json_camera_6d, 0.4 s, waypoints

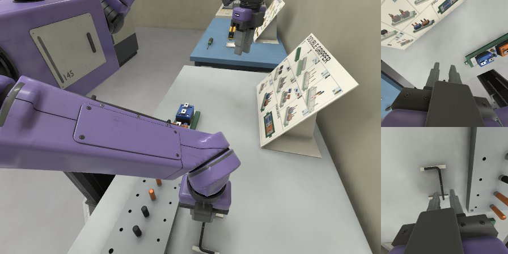R 29 202 414, 0 73 68, -99 -11 12, 26. L 178 -267 610, 1 74 68, -84 37 -39, 26. Base. Camera 471, 0 -73 -68
{"right": {"position": [0.029, 0.202, 0.414], "rotation": [-0.159, 0.676, -0.719, -0.987, -0.107, 0.117], "gripper": 0.026}, "left": {"position": [0.178, -0.267, 0.610], "rotation": [0.539, 0.567, -0.623, -0.842, 0.367, -0.394], "gripper": 0.026}, "base": [0.000, 0.000, 0.000]}

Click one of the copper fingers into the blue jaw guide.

{"right": {"position": [-0.012, 0.158, 0.413], "rotation": [0.380, 0.632, -0.676, -0.925, 0.261, -0.275], "gripper": 0.026}, "left": {"position": [0.178, -0.267, 0.609], "rotation": [0.539, 0.570, -0.620, -0.843, 0.367, -0.395], "gripper": 0.026}, "base": [-0.001, 0.000, 0.001]}
